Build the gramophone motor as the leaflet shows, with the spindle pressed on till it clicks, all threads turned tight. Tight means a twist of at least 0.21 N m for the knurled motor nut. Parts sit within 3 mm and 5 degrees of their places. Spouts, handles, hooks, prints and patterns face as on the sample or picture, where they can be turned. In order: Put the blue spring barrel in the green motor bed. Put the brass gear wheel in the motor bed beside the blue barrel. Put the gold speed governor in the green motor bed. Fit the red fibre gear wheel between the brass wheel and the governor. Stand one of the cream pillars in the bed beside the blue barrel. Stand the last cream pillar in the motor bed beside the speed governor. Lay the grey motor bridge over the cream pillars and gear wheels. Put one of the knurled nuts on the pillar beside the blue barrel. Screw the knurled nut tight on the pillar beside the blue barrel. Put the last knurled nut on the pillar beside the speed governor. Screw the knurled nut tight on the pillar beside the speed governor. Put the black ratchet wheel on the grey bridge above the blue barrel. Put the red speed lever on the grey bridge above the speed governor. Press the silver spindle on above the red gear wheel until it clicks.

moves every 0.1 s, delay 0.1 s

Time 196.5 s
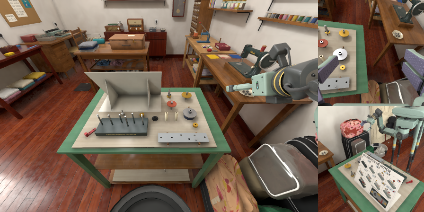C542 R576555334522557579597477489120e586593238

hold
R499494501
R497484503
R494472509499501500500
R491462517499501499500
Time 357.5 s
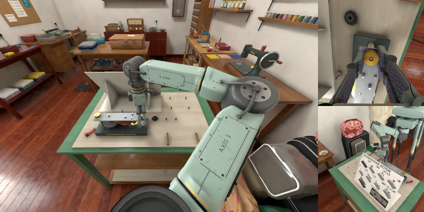C542 R478609355499600500516500401026e556550309

hold
R500500500
hold
hold
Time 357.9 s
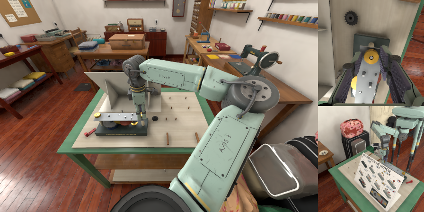C542 R478609356499600500515500401036e556549309

hold
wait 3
R500502500
hold
hold
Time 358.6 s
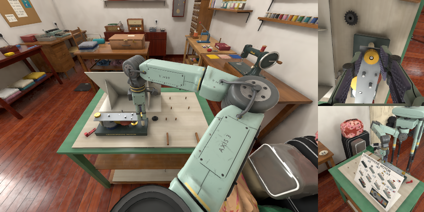C542 R478609356499600500515500401036e556550309

hold
R500490500
R501482500500499500505
R506479502501495500500
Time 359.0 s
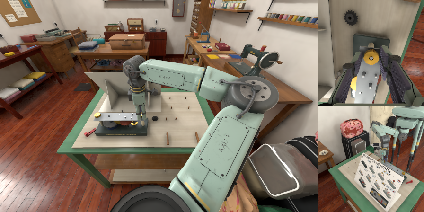C542 R478605356499600500515500401036e555548309

R512484504502490500500
R518492508503486501500
R522500512503483501500
R524510515502481500500
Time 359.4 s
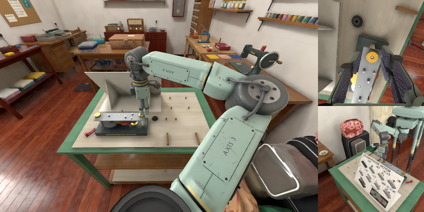C542 R483601358498600503530503405041e560550305

R522519518502481500500
R518528519502481499500
R514532519501482499500
R510535518500481498500
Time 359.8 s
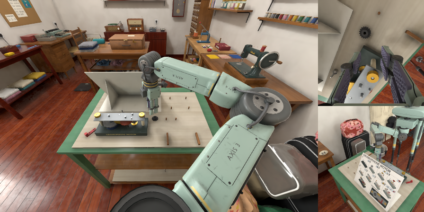C542 R492610365498600505555505417041e563558306

R506536516499482498500
R503533512498483498500
R501529509498484499500
R500521506499487499500e497515507
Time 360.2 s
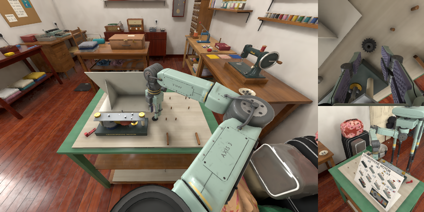C542 R494626372499600501576502435041e562566310

R499515503499491499500
R500508502
R500502500500499500500
hold
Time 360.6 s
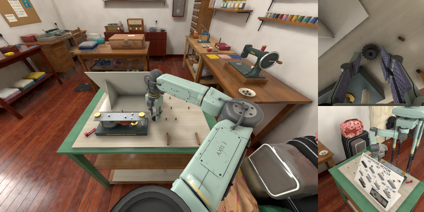C542 R494630373500600500581500442041e561569312

hold
R500504501
R499507501
R499508501
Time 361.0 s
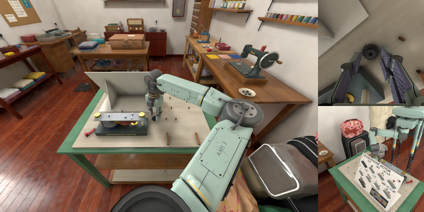C542 R494631373500600500581500442041e561570312

R500506501
R500504500
hold
hold
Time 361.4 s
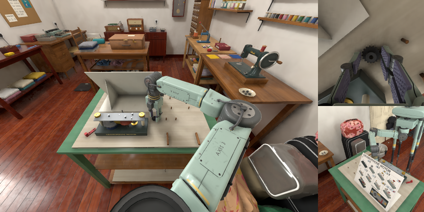C542 R494633373500600500581500442041e561571312

R500500500500500500475
hold
hold
hold
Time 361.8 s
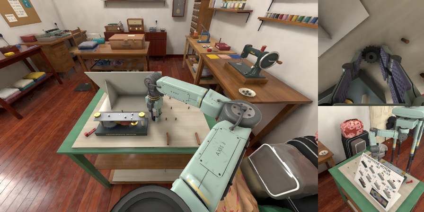C542 R494633373500600500581500442026e561571312

hold
hold
R500498500
R500492500
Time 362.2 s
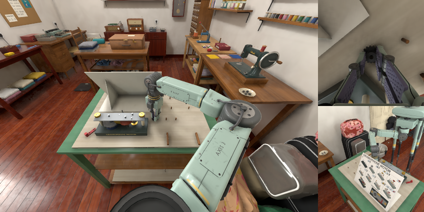C542 R494633373500600500581500442020e561571312

R500486500
R500483500
R501485500
R500490500
